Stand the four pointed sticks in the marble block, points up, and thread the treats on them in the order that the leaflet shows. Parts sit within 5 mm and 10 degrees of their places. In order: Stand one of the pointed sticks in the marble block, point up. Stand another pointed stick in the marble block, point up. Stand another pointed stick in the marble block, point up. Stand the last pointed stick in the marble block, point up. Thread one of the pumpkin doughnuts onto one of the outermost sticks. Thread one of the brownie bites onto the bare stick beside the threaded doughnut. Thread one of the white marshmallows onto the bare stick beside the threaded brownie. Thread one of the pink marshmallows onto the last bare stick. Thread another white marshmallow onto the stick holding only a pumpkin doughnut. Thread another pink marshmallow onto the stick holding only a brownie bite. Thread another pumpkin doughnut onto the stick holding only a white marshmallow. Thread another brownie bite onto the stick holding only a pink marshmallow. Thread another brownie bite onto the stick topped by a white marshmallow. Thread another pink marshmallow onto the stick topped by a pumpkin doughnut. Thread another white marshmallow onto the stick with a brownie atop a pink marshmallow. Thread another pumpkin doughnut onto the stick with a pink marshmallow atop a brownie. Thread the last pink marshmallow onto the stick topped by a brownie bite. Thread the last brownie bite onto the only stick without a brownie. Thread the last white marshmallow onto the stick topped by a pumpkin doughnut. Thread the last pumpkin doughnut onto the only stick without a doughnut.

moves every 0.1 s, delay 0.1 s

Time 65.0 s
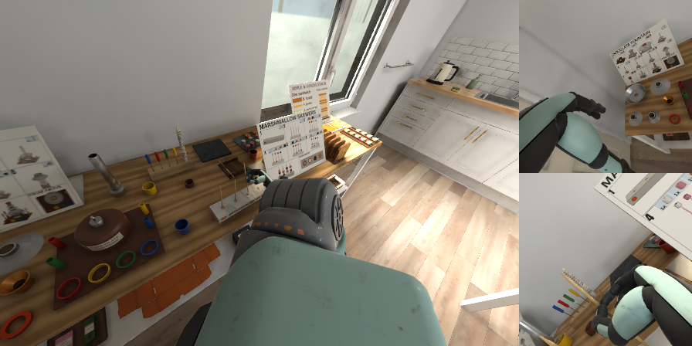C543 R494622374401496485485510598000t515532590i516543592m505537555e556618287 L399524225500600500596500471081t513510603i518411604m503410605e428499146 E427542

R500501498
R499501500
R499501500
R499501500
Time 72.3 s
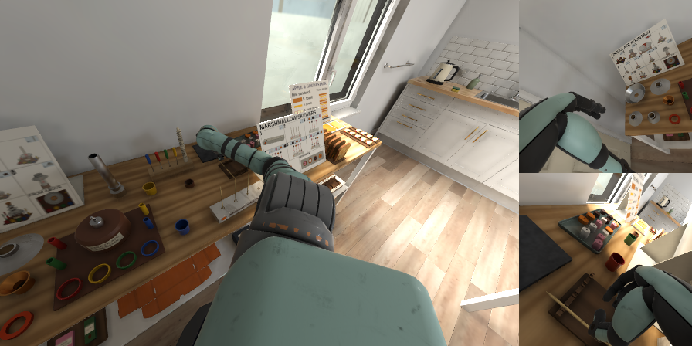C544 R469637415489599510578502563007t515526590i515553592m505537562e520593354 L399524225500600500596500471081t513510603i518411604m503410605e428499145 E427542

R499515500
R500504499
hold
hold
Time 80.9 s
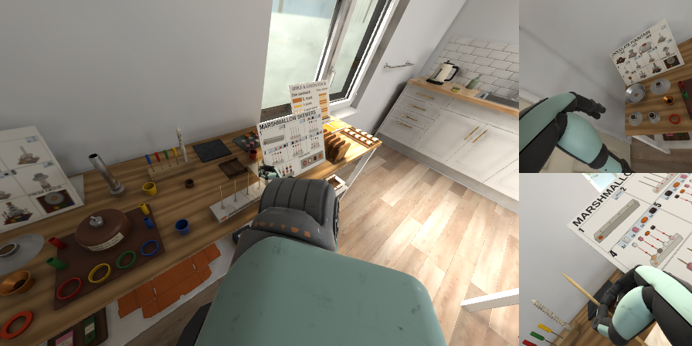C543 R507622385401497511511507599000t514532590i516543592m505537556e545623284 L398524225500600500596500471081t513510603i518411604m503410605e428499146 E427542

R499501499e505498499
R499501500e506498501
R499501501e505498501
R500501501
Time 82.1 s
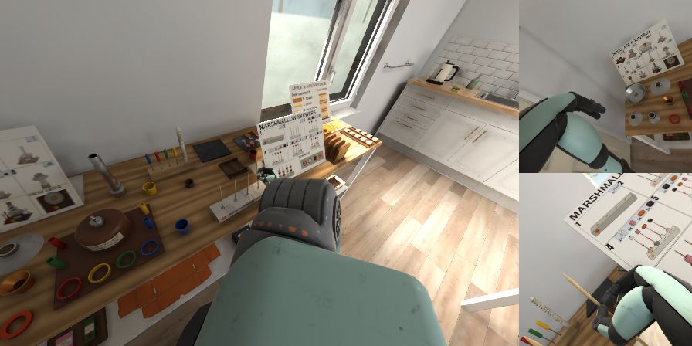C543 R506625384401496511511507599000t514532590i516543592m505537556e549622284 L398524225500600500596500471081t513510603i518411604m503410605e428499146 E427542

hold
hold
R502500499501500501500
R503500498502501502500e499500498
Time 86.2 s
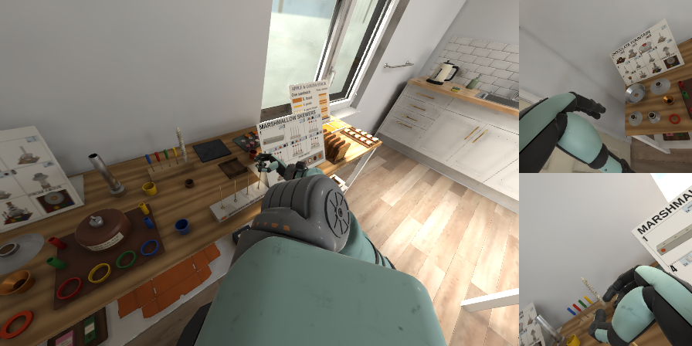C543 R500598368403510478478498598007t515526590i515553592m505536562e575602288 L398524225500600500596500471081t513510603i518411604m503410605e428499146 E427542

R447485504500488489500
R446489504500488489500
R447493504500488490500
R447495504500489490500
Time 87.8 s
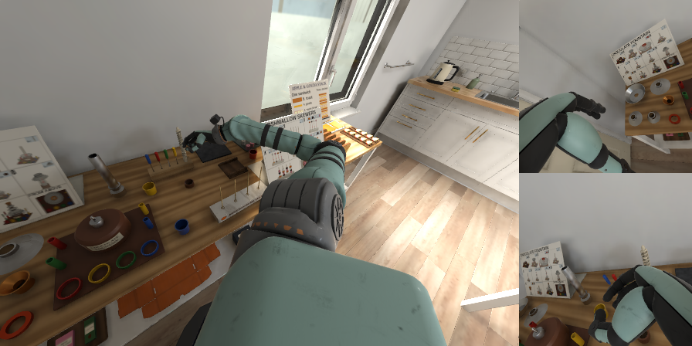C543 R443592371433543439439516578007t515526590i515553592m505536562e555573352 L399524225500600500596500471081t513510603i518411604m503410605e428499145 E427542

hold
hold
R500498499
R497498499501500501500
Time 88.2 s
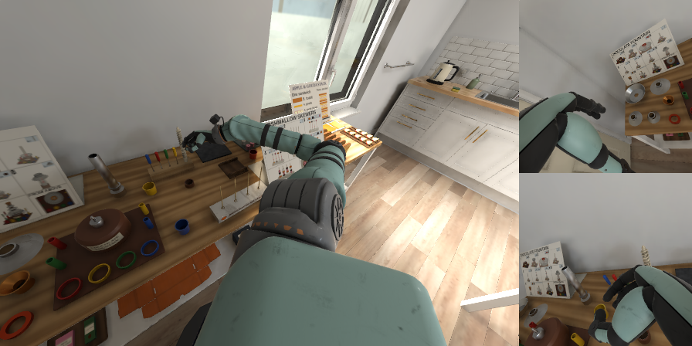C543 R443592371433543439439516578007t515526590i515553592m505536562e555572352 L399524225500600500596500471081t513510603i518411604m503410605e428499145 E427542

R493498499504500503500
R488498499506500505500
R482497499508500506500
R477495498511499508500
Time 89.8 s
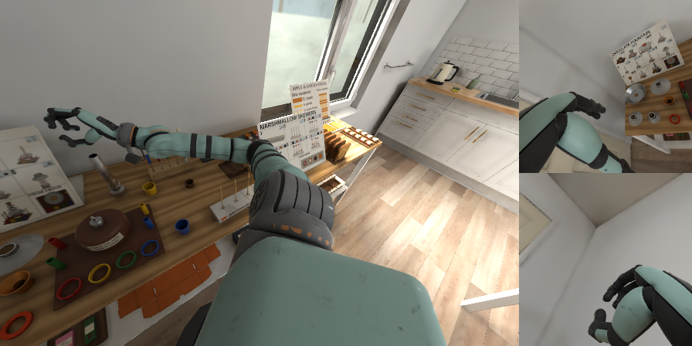C543 R389558332412521456471405513007t515526590i515553592m505536562e504581359 L399524225500600500596500471081t513510603i518411604m503410605e428499145 E427542

R508463401537476538500e446465495
R520475403537474537500e450456493
R530488411538471536500e454452490
R537501423539469534500e458449486
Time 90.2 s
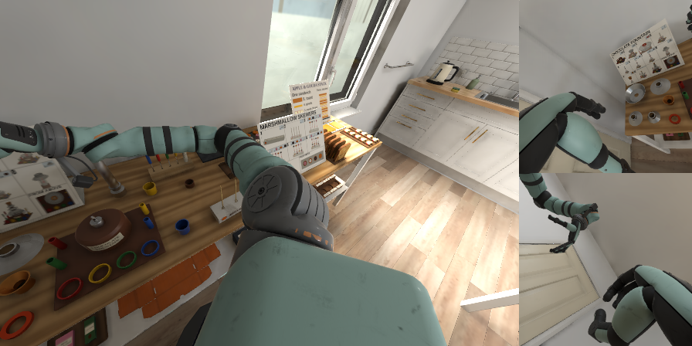C543 R391542290425503434530413461007t515526590i515553592m505536562e482568357 L399524225500600500596500471081t513510603i518411604m503410605e429499145 E427542

R539514439539468531500e464445483
R538523458540468528500e470442480
R534528478541469524500e478443479
R528527496542471520500e484442477
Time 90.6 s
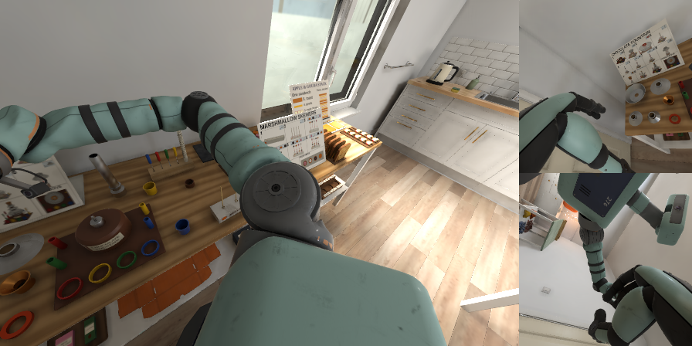C543 R408548262457519412583469453007t515526590i515553592m505536562e467545351 L399524225500600500596500471081t513510603i518411604m503410605e429499146 E427542

R522523512541474516500e491443476
R515517525540479513500e495447475
R509508534539483510500e501451476
R506499539538487507500e504455476
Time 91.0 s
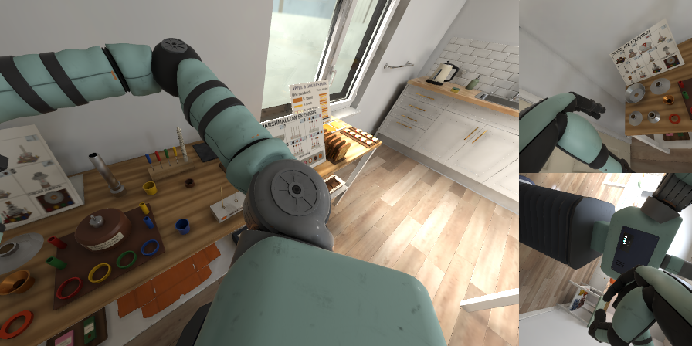C543 R418560266479561423598513484007t515526590i515553592m505536562e464522342 L399524225500600500596500471081t513510603i518411604m503410605e429499146 E427542

R505491540535491505500e506460477
R504485539532494504500e510464479
R503481536528497504500e511468480
R503479532524499503500e510474483
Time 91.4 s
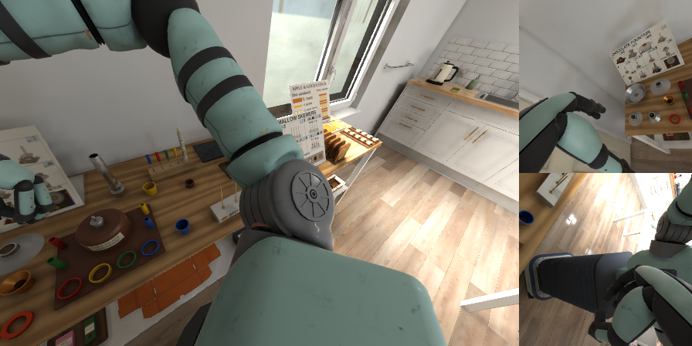C543 R420559285481590460597524509007t515526590i515553592m505536562e468504334 L399524225500600500596500471081t513510603i518411604m503410605e429499146 E427542

R504479527520500502500e509479485
R505482521516501501500
R504485515512502501500
R503489510508501501500
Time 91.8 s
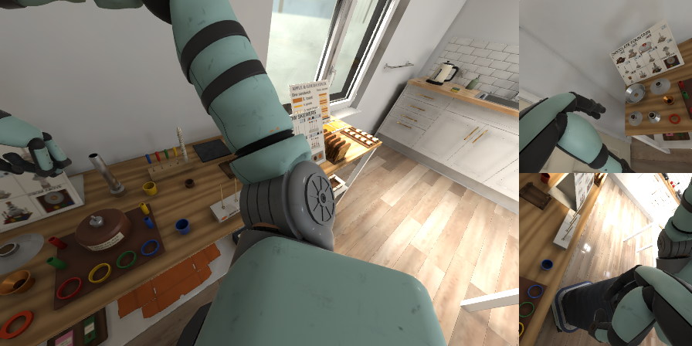C543 R421551298478597487596524516007t515526590i515553592m505536562e473495328 L399524225500600500596500471081t513510603i518411604m503410605e429499146 E427542

R502494505505500500500
R501498502502500500500
R501499500
hold
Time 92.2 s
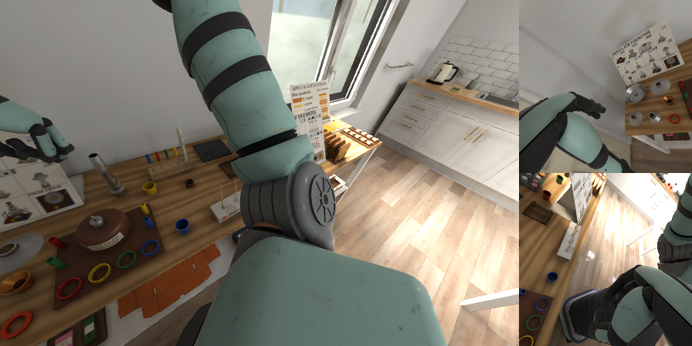C543 R421548301477597495596524517007t515526590i515553592m505536562e474492327 L399524225500600500596500471081t513510603i518411604m503410605e429499146 E427542

hold
hold
hold
R503499500
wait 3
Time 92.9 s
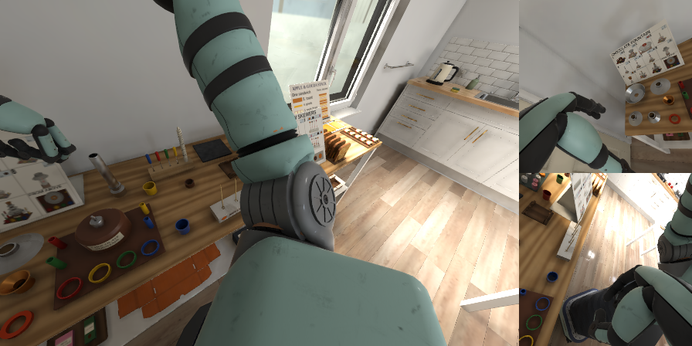C543 R421548301477597495596524517007t515526590i515553592m505536562e474492327 L399524225500600500596500471081t513510603i518411604m503410605e429499146 E427542

B499499500
B496495502
B492489505
B488482508
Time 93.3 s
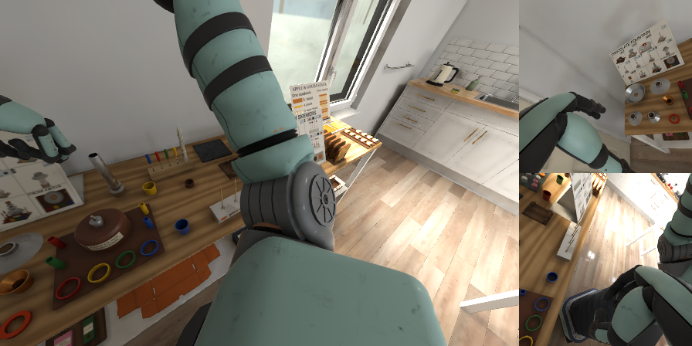C543 R422548301477597495596523517007t515526590i515553592m505536562e475492327 L399524225500600500596500471081t513510603i518411604m503410605e429499146 E427542

R506498503 B484476511
B480470513
B476464515
B473459517
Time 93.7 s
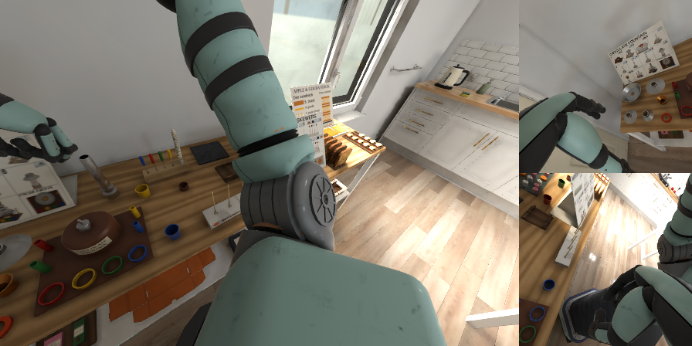C543 R422548301477597495596524517007t515526590i515553592m505536562e474492327 L400524225500600500596500471081t513510603i518411604m503410605e427498145 E427542

B470455519
B468451521
B466447522
B464445523
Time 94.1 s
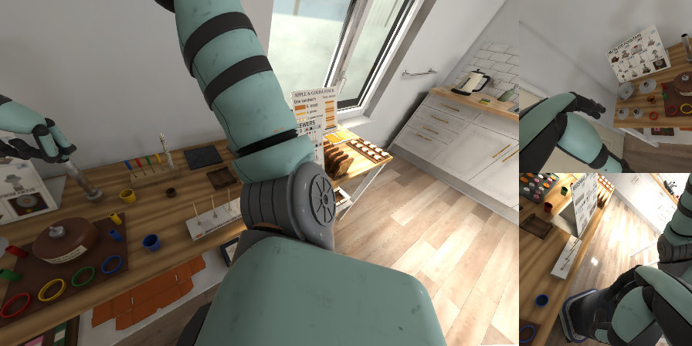C543 R422548301477597495596524517007t515526590i515553592m505536562e473492326 L399524225500600500596500471081t513510603i518411604m503410605e426499145 E427542

B462443525
B462441525
B462441525
B461441525
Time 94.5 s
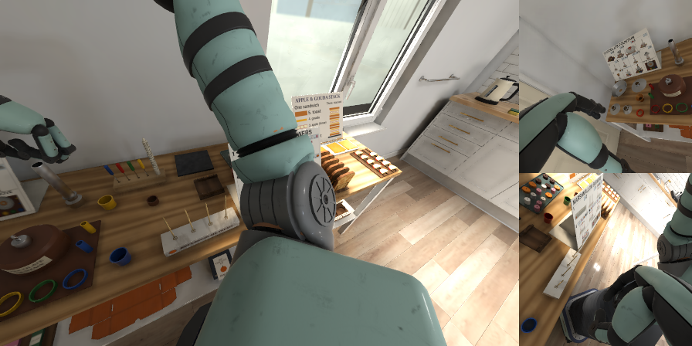C543 R422548301477597495596524517007t515526590i515553592m505536562e472492325 L399524225500600500596500471081t513510603i518411604m503410605e425499144 E427542

B462442525
B463444524
B465447523
B467450521
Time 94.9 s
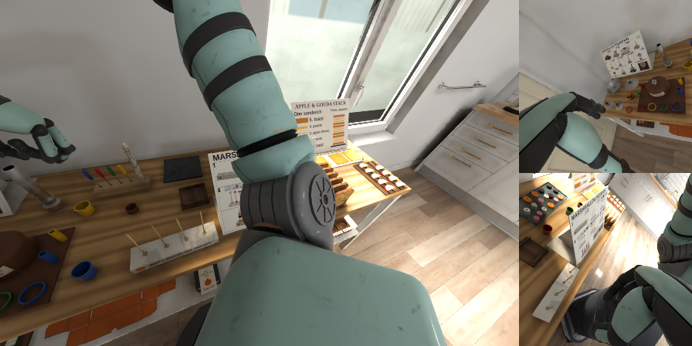C543 R421548301477597495596524517007t515526590i515553592m505536562e472492325 L399524225500600500596500471081t513510603i518411604m503410605e425499144 E427542

B469453520
B472457518
B475462516
B479468514
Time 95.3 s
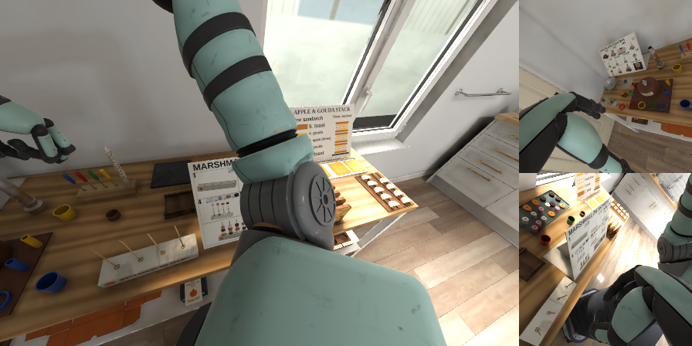C544 R421548301477597495596524517007t515526590i515553592m505536562e472492325 L399524225500600500596500471081t513510603i518411604m503410605e425499144 E427542

B482474511
B486480509
B491486506
B495492503
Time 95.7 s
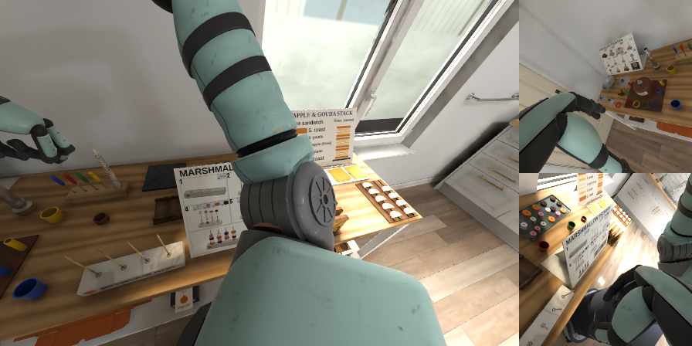C544 R421548301477597495596524517007t515526590i515553592m505536562e473492325 L399524225500600500596500471081t513510603i518411604m503410605e427499145 E427542

hold
hold
hold
hold
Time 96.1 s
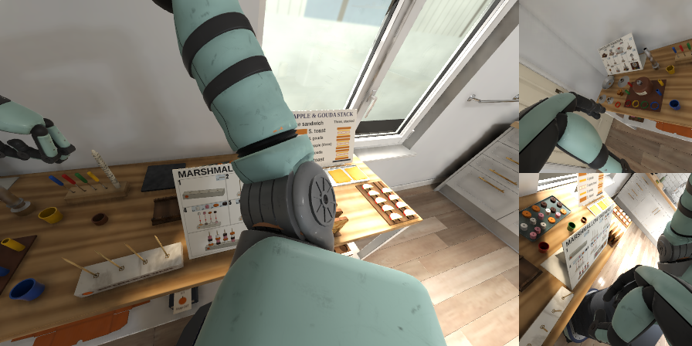C543 R421548301477597495596524517007t515526590i515553592m505536562e474492327 L399524225500600500596500471081t513510603i518411604m503410605e429499146 E427542

hold
hold
hold
hold
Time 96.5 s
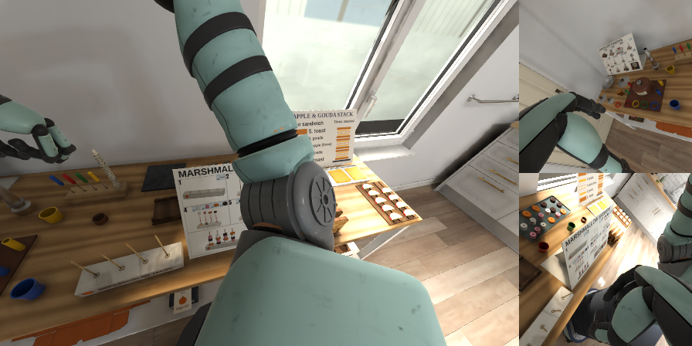C543 R422548301477597495596524517007t515526590i515553592m505536562e474492327 L399524225500600500596500471081t513510603i518411604m503410605e429499146 E427542

hold
hold
E507501
E530504
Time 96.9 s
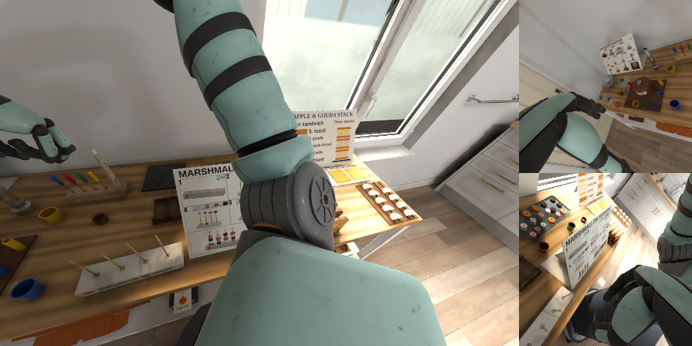C543 R422548301477597495596524517007t515526590i515553592m505536562e475492327 L399524225500600500596500470081t513510603i518411604m503410605e429499146 E427542

E562508
E592512
E606513
E600513
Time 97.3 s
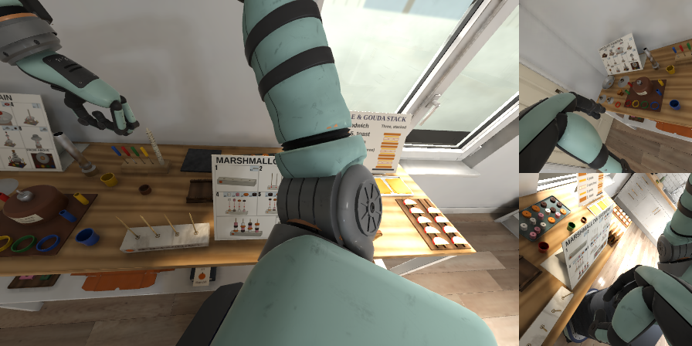C547 R443547320476597501597524490007t515526590i515553592m505536562e501491330 L401523253500600500584500446081t513510603i518411604m503410605e407498168 E443544

E573509
hold
hold
hold
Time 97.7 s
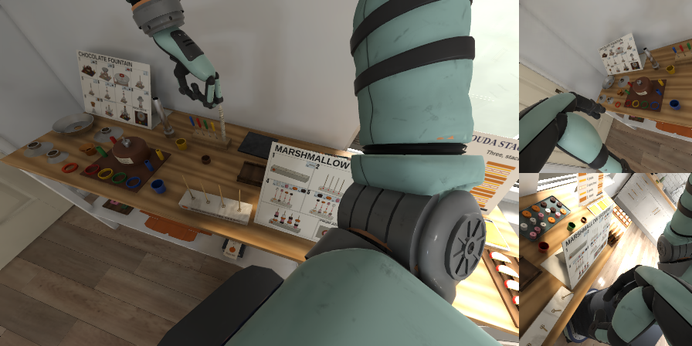C551 R472546333478597508589524461007t515526590i515553592m505536562e530490325 L411522282500600500564500423081t513510603i518411604m503410605e392497199 E461546

hold
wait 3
Rt500500501i500501502m500500501
Rt500494507i499508508m499501510
Rt500481513i500522513m499508527
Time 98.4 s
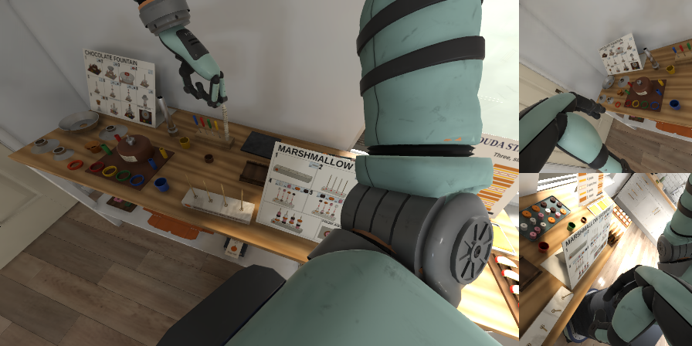C551 R473546333478597509589524460007t515525591i515554593m505536563e531490325 L412522282500600500563500422081t513510603i518411604m503410605e392496200 E461547

Rt500471512i502530510m498532539
Rt499472506i501524504m499550532
Rt498480500i502514499m499545516
Rt498490499i502506499
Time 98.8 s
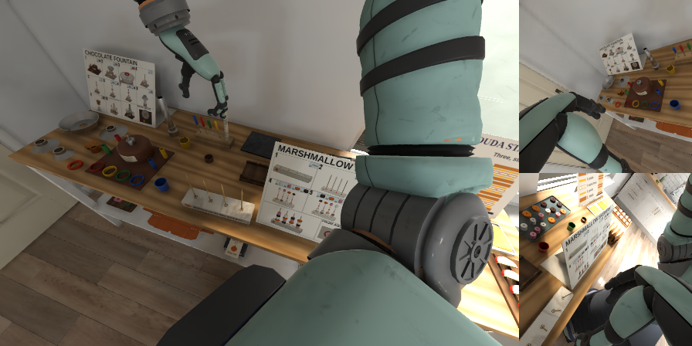C551 R473546333478597509589524461070t514496604i516585605m504572605e531490325 L411522282500600500563500422081t513510603i518411604m503410605e392496200 E461547

Rm500510499
hold
hold
Rm500501500
R505501504t500505501i500491501m500493500
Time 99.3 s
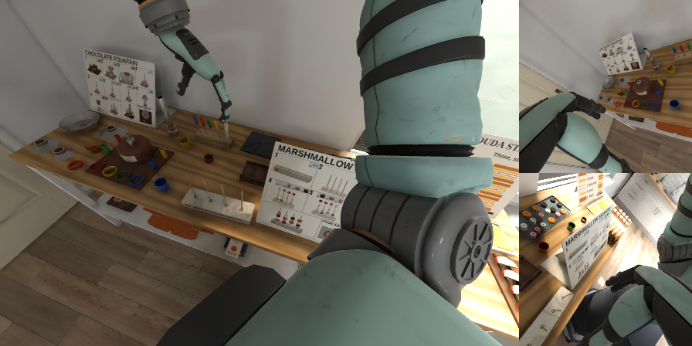C551 R473546333478597509589524460081t512489603i517589604m503589605e531490325 L412522282500600500563500422081t513510603i518411604m503410605e392496200 E461547

R513506514501500498500t500511501i500486501m500488500
R521511524502499497500t500512501i500486500m500487500
R527514533502499496500t500513500i500496500m500488500
R530516537503499495500t500505500i500498500m500498500
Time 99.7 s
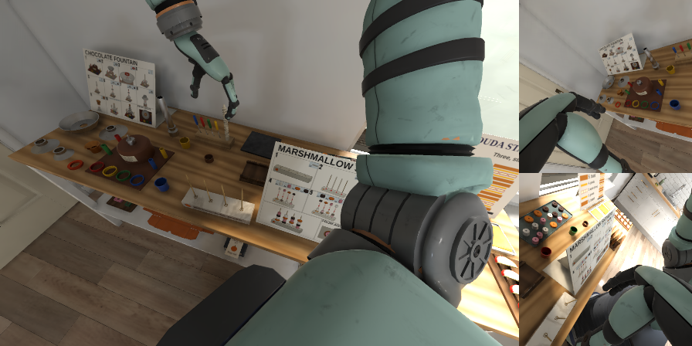C551 R478549339480598510590522461066t512499605i517576605m503579605e534491327 L411522282500600500563500422081t513510603i518411604m503410605e392497200 E461547

R531517538503499495500t500501500i500497500m500499500
R530518538503498495500t500501500i500499500m500499500e510513511
R530520537504498495500t500506500i500498500m500497500e508514512
R529523536504499495500t500502500m500498500e508518514
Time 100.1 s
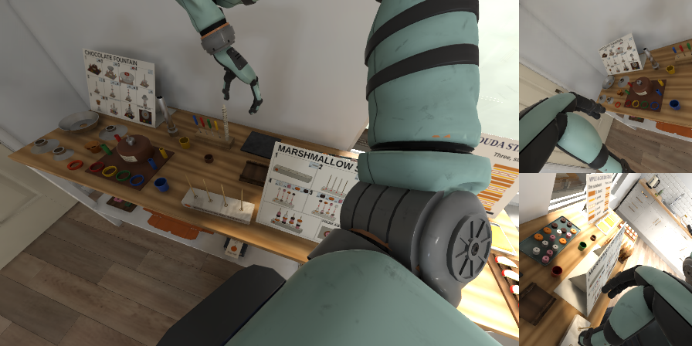C551 R491557356487598512592517464058t512504604i517573605m503575605e539496330 L412522282500600500563500422081t513510603i518411604m503410605e392496200 E461547

R527525535503499495500t500502500i500497500e506521515
R526529535503499495500i500499500m500499500e503521514
R524531533503499495500e503524515
R522534531504499495500e501526515
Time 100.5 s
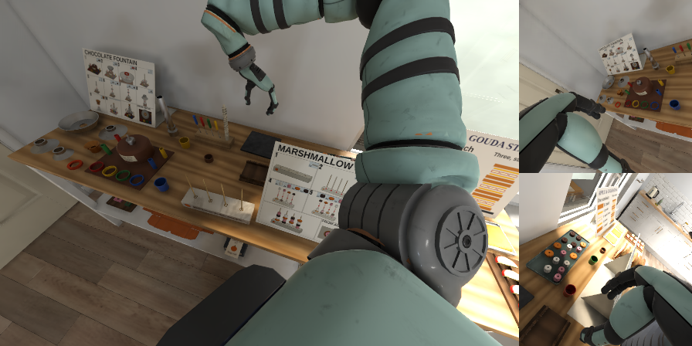C551 R503569372494599516593511466052t512507604i517571605m503573605e543504336 L412522282500600500563500422081t513510603i518411604m503410605e392496200 E461547

R521537529504499496500
R520538527503498496500
R519539526503498496500
R520540524503499497500
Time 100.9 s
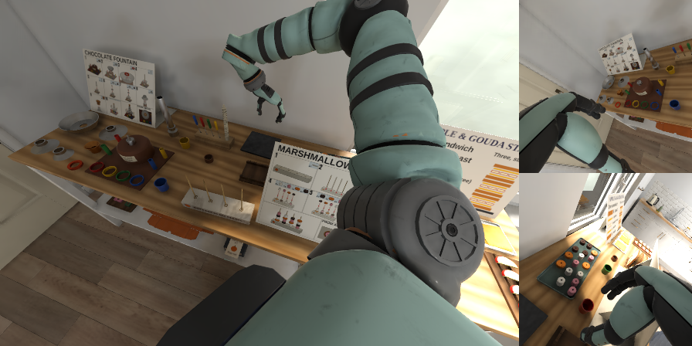C551 R512585386500598519594506468052t512507604i517571605m503572605e542515342 L412522282500600500563500422081t513510603i518411604m503410605e392496200 E461547

R523540522503499497500
R528538520503499497500
R532536518502499498500
R536533516502499499500
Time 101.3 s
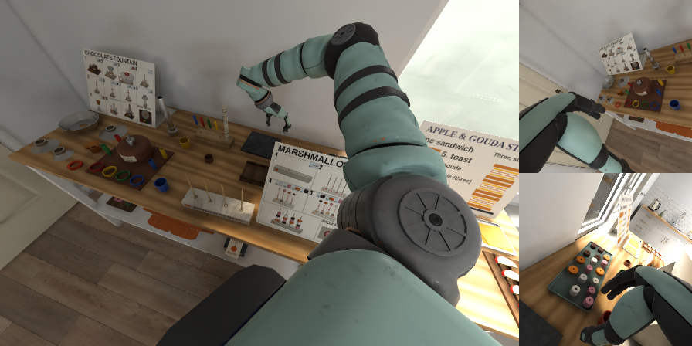C551 R522603396505597522595502469052t512507604i517571605m503572605e542526346 L412522282500600500563500422081t513510603i518411604m503410605e392496200 E461547

R539530513502499499500
R543527510
R545524508
R547522506501500500500
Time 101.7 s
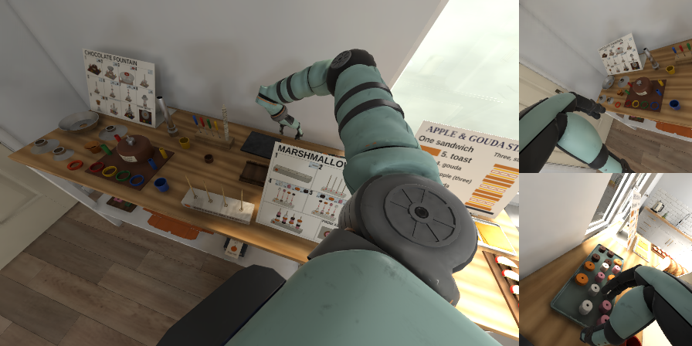C551 R539618403507597523595500470052t512507604i517571605m503572605e548535348 L412522282500600500563500422081t513510603i518411604m503410605e392496200 E461547

R548521505
R547520505
R547520504501500499500
R538522503
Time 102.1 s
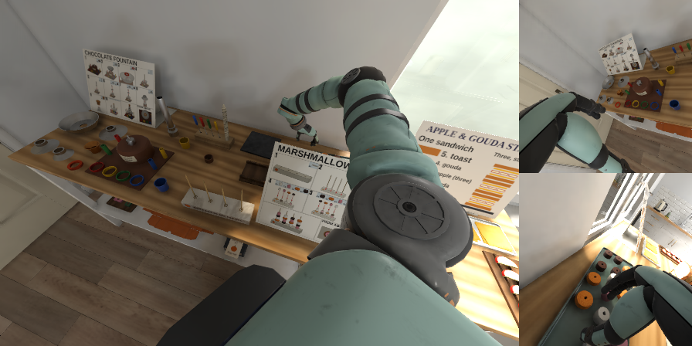C551 R560628406507597524595501470052t512507604i517571605m503572605e557542347 L411522282500600500563500422081t513510603i518411604m503410605e391496200 E461547

R521526501
R508521500
R502509499
hold
